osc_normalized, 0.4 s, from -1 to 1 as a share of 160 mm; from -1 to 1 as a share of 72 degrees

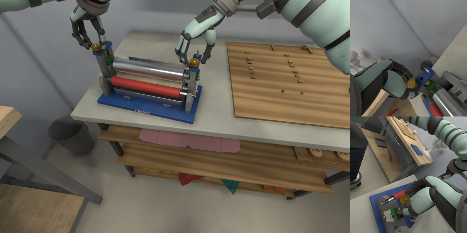R 590 -50 175, -1 -1 -100, -20 98 -1, 30, tips 12 18 104, 18 61 105, 4 61 105. L 667 221 176, 3 1 -100, -31 -95 -2, 30, tips 13 -18 104, 18 -61 106, 3 -61 105. Base. Head 0 34. Camera 234 0 401, 62 0 -78, 0 -100 0

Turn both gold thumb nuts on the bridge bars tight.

[-0.002, 0.002, 0.000, 0.001, 0.002, -0.120, 0.53, 0.003, 0.038, -0.003, 0.000, -0.019, -0.003, -0.003, -0.017, -0.002, 0.003, -0.001, -0.002, 0.000, 0.000, -0.118, 0.59, 0.005, -0.024, 0.001, 0.000, 0.049, 0.000, 0.000, 0.041, 0.000, 0.000, 0.000, 0.000, 0.000, 0.000]
